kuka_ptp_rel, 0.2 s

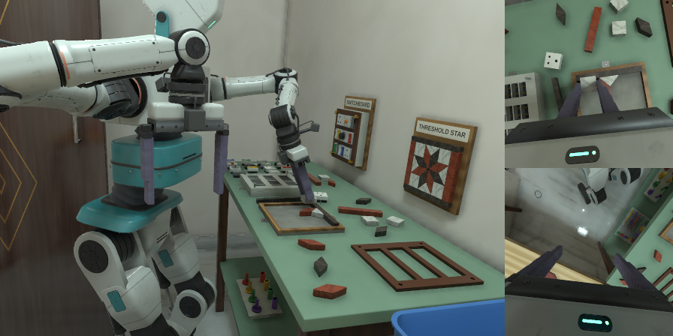R joints 123 83 -103 133 -73 102 -90, 300 -331 181, 0 0 -100, 63 78 0, 128. L joints 102 28 -112 113 72 -81 -62, 472 143 60, 34 20 -92, 50 -86 0, 38. Torso joints 340. Base. Camera 593 -890 392, -27 93 -25, 95 30 6

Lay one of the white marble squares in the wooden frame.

R: PTP_REL {A1 -0.01, A2 0.05, A3 0.00, A4 0.00, A5 -0.01, A6 0.01, A7 -0.04}
L: PTP_REL {A1 -0.57, A2 -1.09, A3 -0.01, A4 -0.01, A5 -0.36, A6 -0.17, A7 1.21}
L: GRIP(28.2)
